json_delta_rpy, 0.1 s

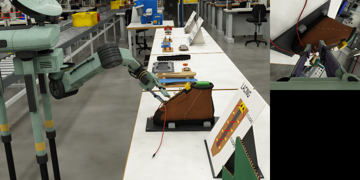R 707 -80 120, 47 -75 -47, 61 -11 78, 24. Base. Camera 463 -1659 647, 7 95 -29, 100 -8 -5

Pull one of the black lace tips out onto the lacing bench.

{"arm": {"position": {"x": 0.9, "y": -3.1, "z": -1.8}, "grip": 0.11}}
